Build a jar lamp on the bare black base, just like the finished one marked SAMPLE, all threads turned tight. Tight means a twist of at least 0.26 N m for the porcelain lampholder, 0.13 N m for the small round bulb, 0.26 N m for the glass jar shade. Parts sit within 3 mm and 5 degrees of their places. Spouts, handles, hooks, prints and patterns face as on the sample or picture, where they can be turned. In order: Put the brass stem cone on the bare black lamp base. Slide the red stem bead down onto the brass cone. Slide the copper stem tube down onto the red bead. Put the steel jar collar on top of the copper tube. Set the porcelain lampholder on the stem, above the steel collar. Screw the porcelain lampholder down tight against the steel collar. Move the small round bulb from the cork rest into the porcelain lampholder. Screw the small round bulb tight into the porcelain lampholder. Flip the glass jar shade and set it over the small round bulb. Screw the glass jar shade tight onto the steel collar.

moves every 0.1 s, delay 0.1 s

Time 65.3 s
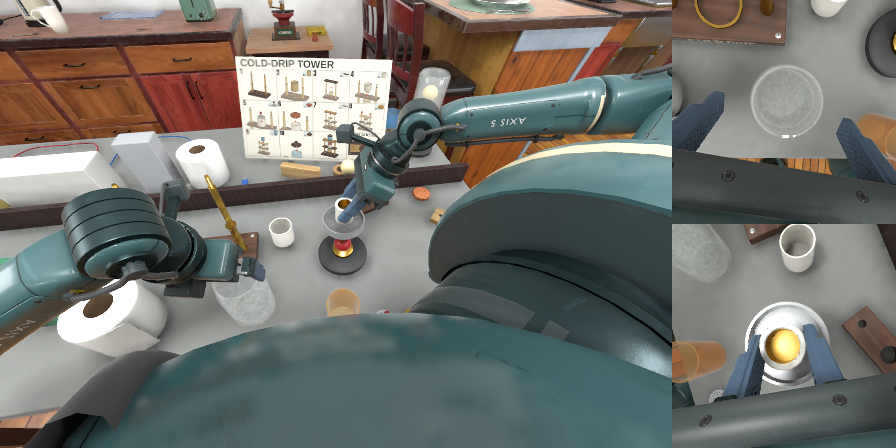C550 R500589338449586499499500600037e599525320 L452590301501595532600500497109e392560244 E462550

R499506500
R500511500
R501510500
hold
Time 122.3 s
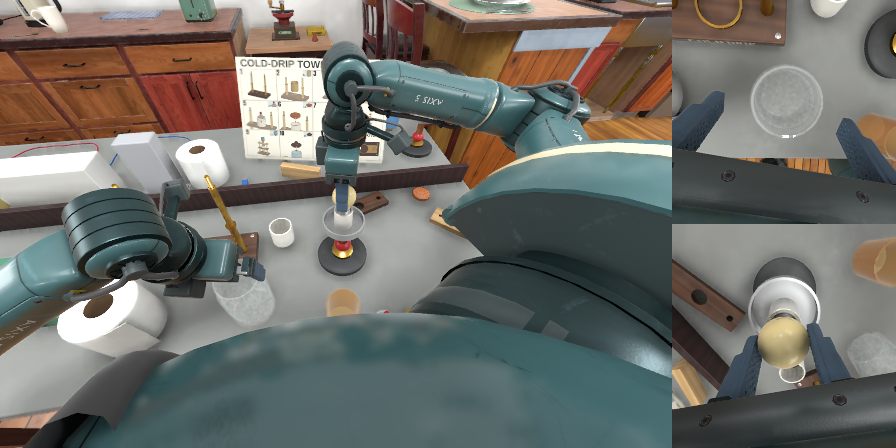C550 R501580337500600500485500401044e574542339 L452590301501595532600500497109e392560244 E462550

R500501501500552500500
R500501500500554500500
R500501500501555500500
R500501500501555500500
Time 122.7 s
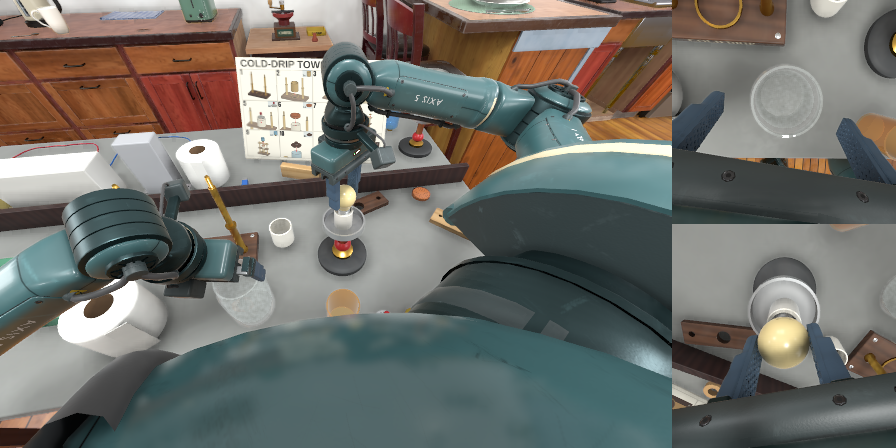C550 R501580337500600500428500431044e574541339 L452590301501595532600500497109e392560244 E462550

R500501500501555500500
R499501500500555500500
R499501500501555500500e499498501
R499501500501555500500
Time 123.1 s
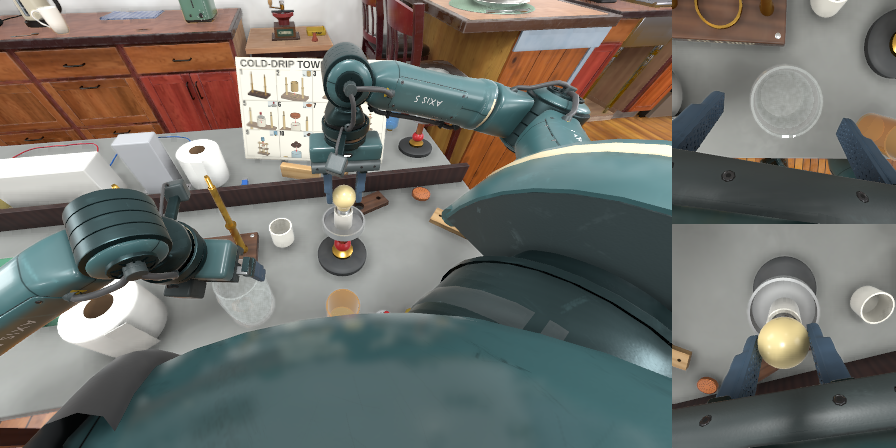C550 R501580337501600500400501502044e574542339 L452590301501595532600500497109e392560244 E462550

R499501500501555500500
R499501500500555501500
R499501500501555501500
R498501500501555501500
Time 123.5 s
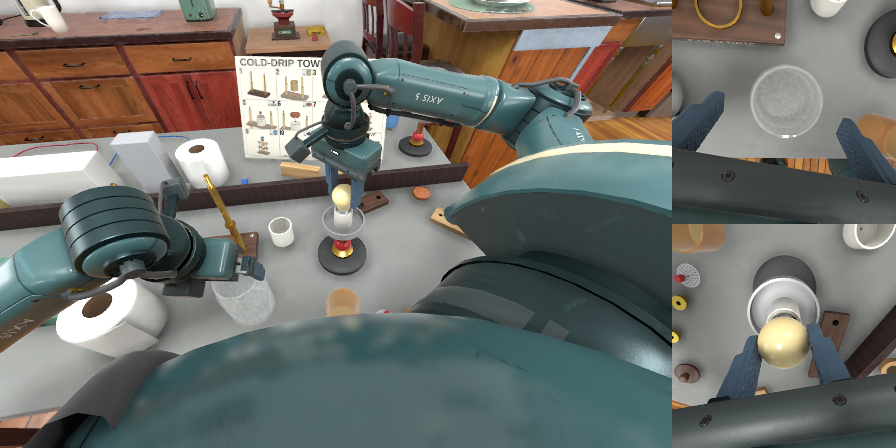C550 R501580337501600500431501572044e574541339 L452590301501595532600501497109e392560244 E462550

R498501501501554500500
R498501501501554501500
R498501501501555501500
R498501501502555501500e500496500
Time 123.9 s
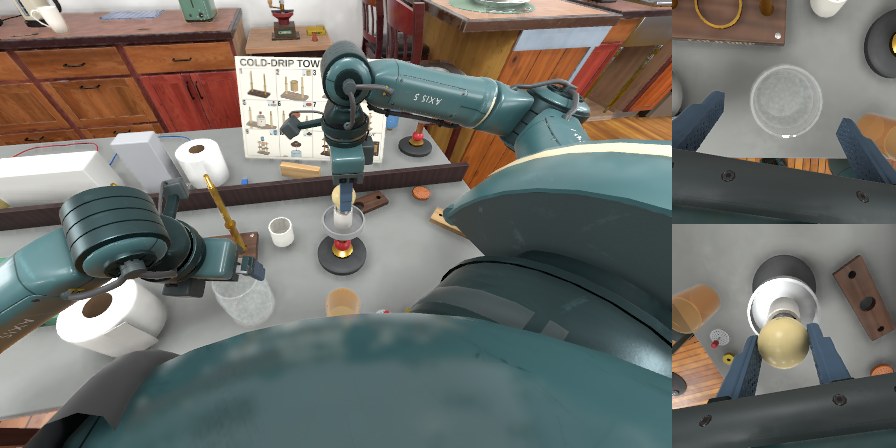C550 R501580337501600499501501600044e574541339 L452590301501595532600501497109e392560244 E462550

R498501501502555500500
R498501501502555500500
R499501502502555500500
R499501502502555500500
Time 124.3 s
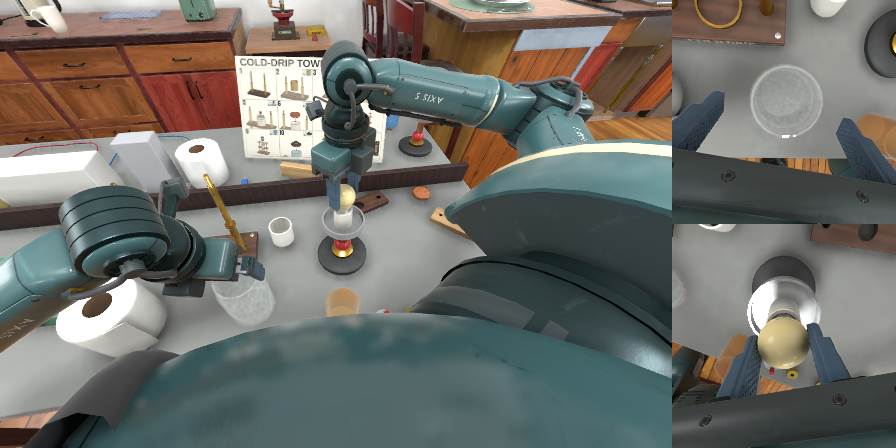C550 R501580337501600499572500570044e574540339 L452589301501595532600500497109e392560244 E462550

R499501502501555500500
R499501501501555500500
R499501501501555499500
R499501502501555499500
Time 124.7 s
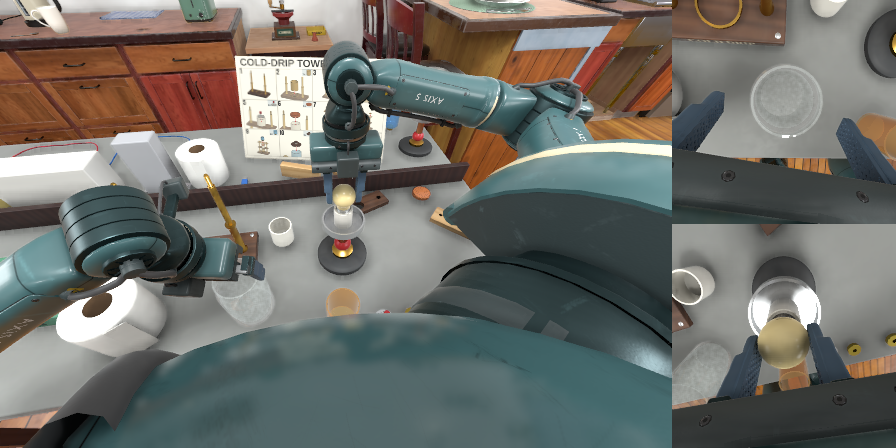C550 R501580337500600499600500499044e575541339 L452589301501595532600500497109e392560244 E462550

R500500502501555499500
R500501501501555499500
R500501501501555500500
R500500501501552500500e500497500
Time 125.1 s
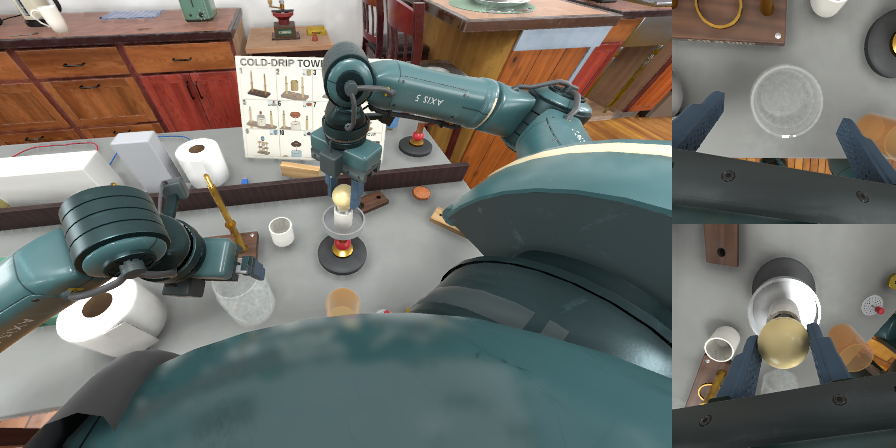C550 R501580337500600500570500429044e574541339 L452589301501595532600500497109e392560244 E462550

R500500501500534500500
hold
R500500501
hold
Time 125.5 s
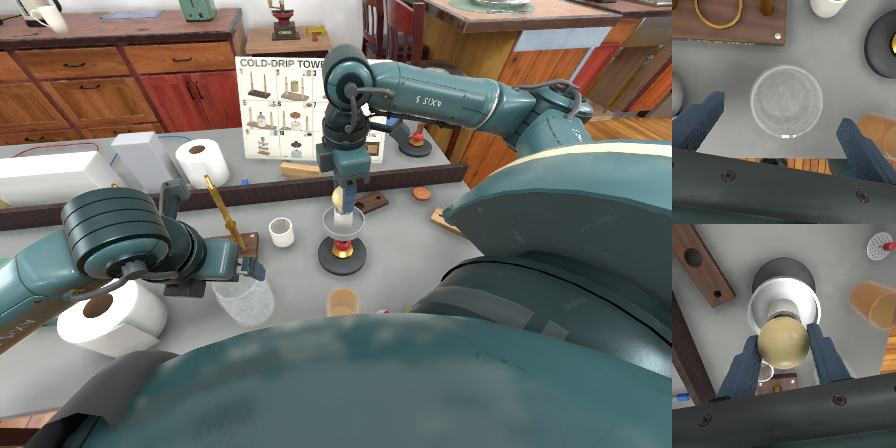C550 R501581337500600500528500404044e575541339 L452590301501595532600500497109e392560244 E462550

R500500501500500500510 L500502501
L502513503500499500500
L503526505
L503537507
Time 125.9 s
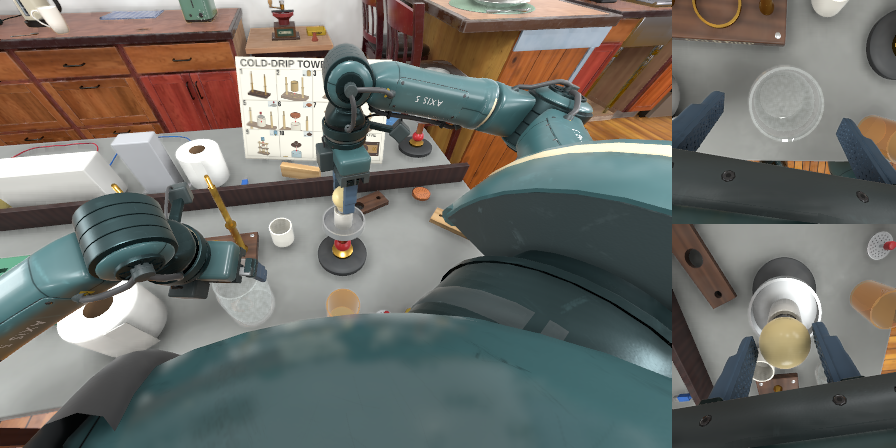C550 R501581337500600500528500404054e575541339 L452593301500595532600501498109e392561244 E462550

L502540508500500499500
L501534506
R500500500500496499500 L500525504500500500460
R500500500500478499500 L500513501500500500460
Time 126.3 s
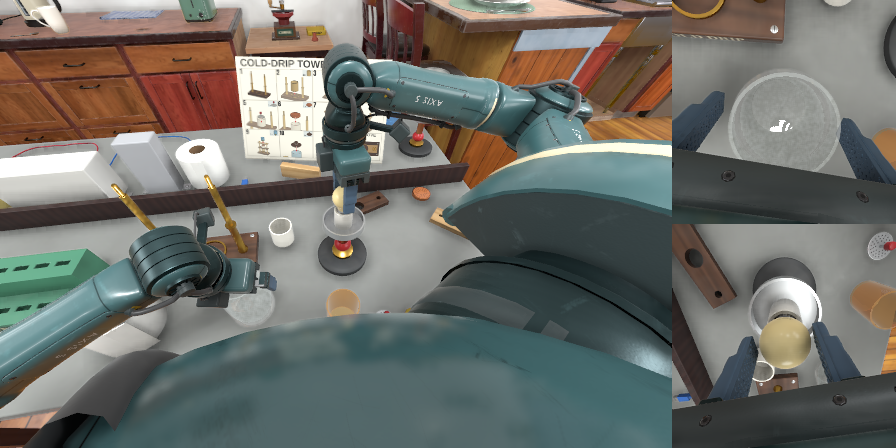C550 R501581337500600500528500404054e575541339 L453608304501595532600500498109e394567241 E462550

R500500500500459500500 L500504500500500500460
R500500500500448500500 L499500500500500500460
R500500500500446500500 L500500500500500500460
R500500500499445500500 L500500500500500500490
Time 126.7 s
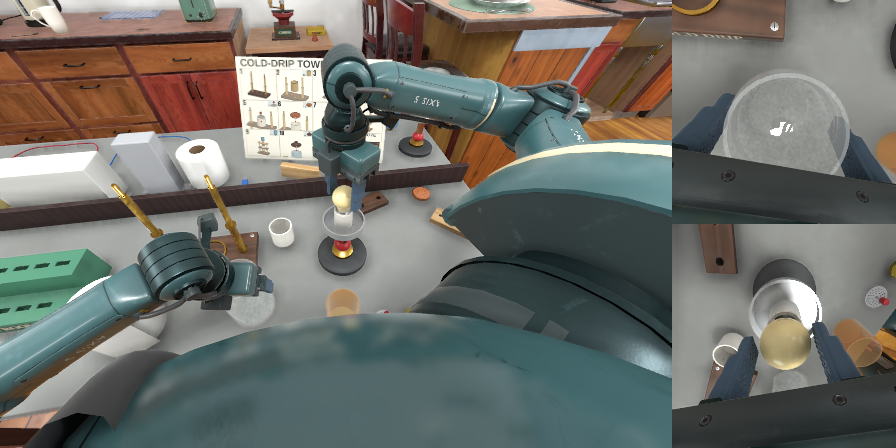C550 R501581337501600500576500435054e574542339 L453610304501595532600500497092e395569241 E462550

R500500500499445500500 L500500500500500500490
R500500500500445500500 L500500500500500500490
R500500500500445500500
R500500500500445500500e500496500
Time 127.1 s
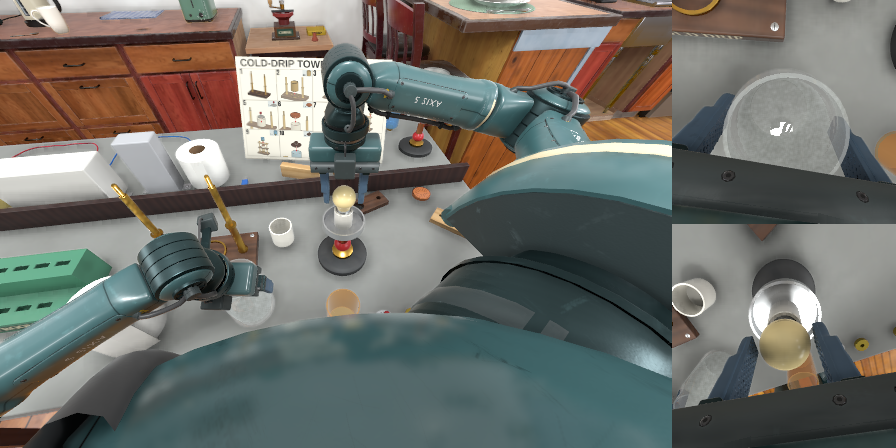C550 R501581337500600500600500508054e574542339 L453610304501595532600500498092e395569241 E462550

R500500500499445500500
R500500500499445500500
R500500500500445500500
R500500500500445500500
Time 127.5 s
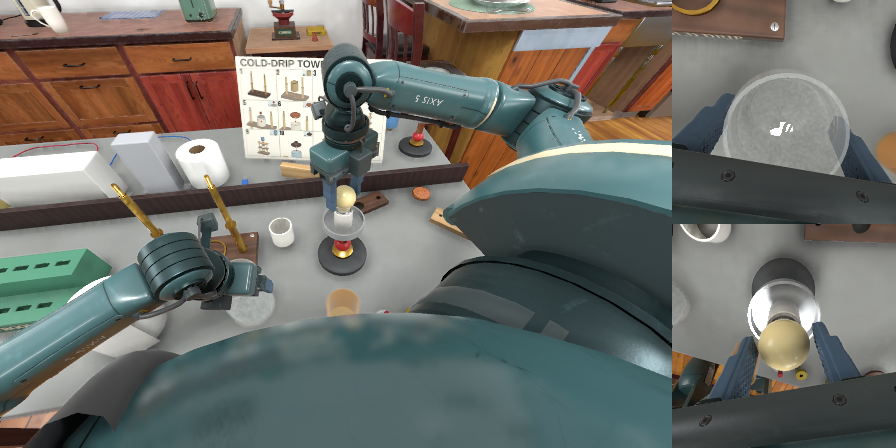C550 R501581337500600500565500576054e575541339 L453610304501595532600500498092e395569241 E462550

R500500500500445500500
R500500500499445500500
R500500500500445500500
R500500500500446500500
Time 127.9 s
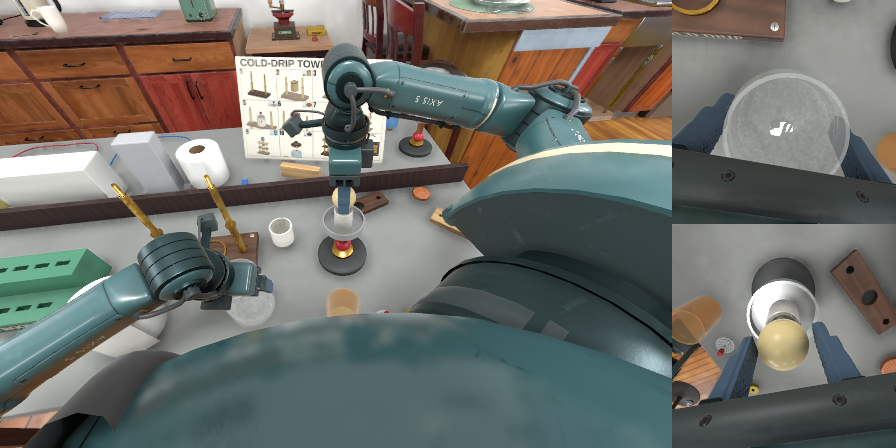C550 R501581337500600500492500600054e575541339 L453610304501595532600500498092e395569241 E462550

R500500500500446499500
R500500500499445499500e499497501
R500501500499444500500
R500500500499445500500
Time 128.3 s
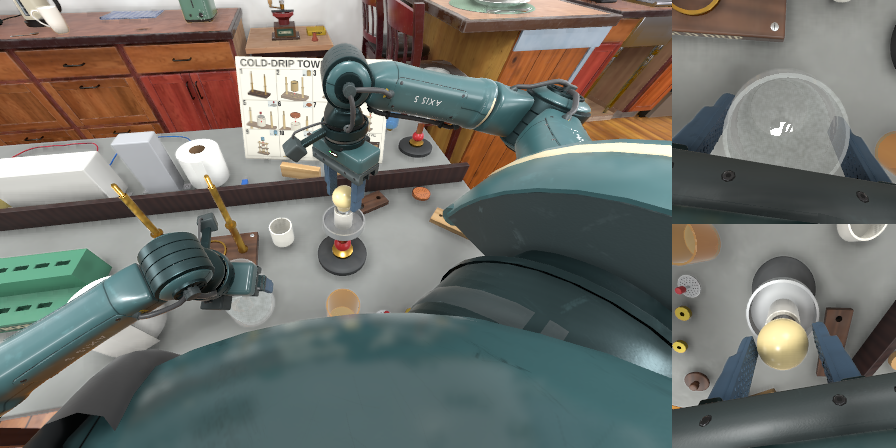C550 R501581337501600500424501565054e574541339 L453610304501595532600500498092e395569241 E462550

R500500500500446500500
R500500500500445500500
R500500500500445500500
R500500500500445500500
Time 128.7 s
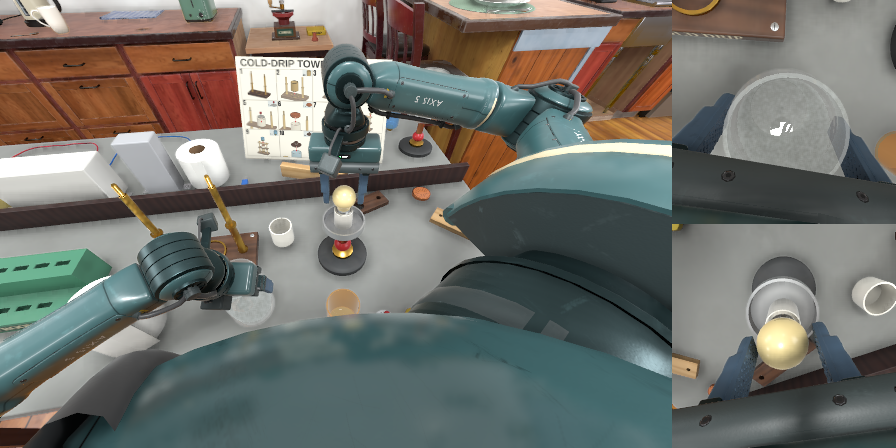C550 R501581337500600500400500493054e575541339 L453610304501595532600500498092e395569241 E462550

R500500500499445500500
R500500500499445499500
R500500500500445499500
R500500500500445500500e501497500
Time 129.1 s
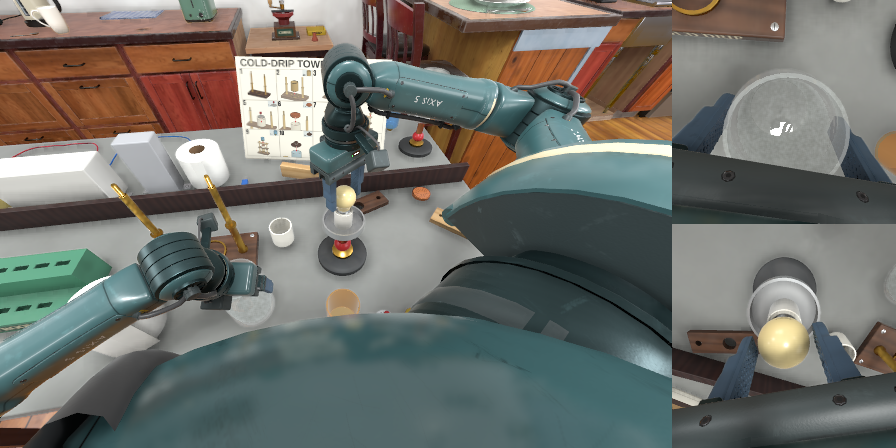C550 R501581337501600500434500425054e574542339 L453610304501595532600500498092e395569241 E462550

R500500500500449500500
R500500500500467500500
hold
R500500500500498500500
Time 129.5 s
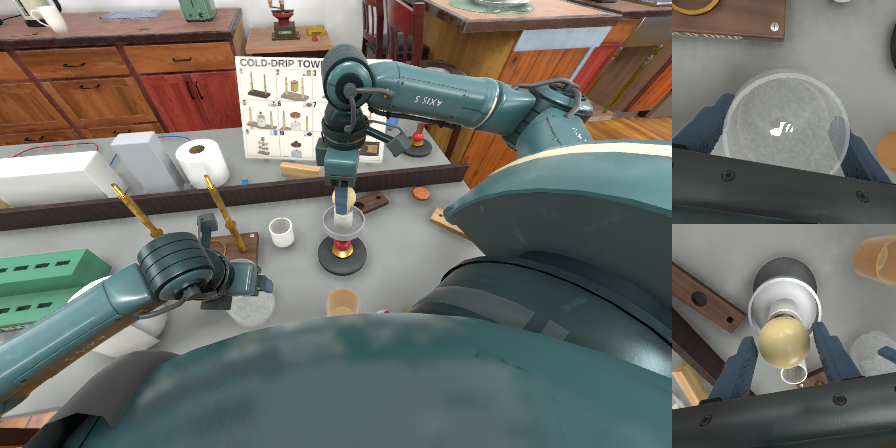C550 R501581337500600500487500401054e575541339 L453610304501595532600500498092e395569241 E462550

R500500500500500500487
hold
hold
hold
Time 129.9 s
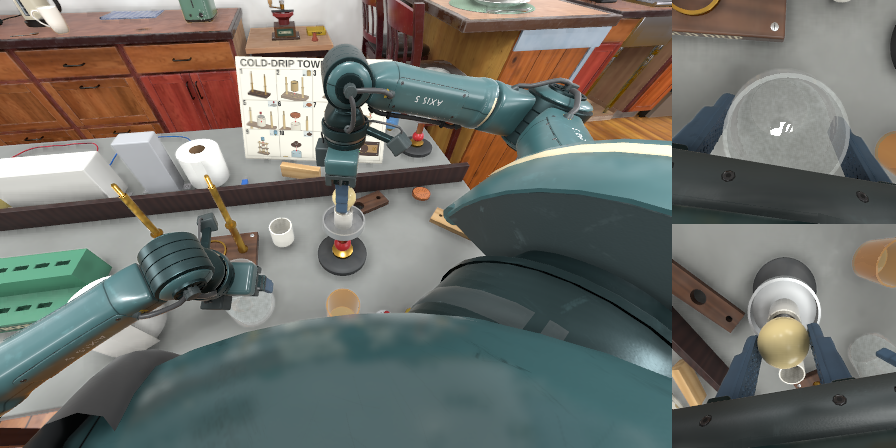C550 R501581337500600500487500401044e575541339 L453610304501595532600500498092e395569241 E462550

R500500501500504500500
R500500501500523500500
R500501501500543500500
R500501500500554500500
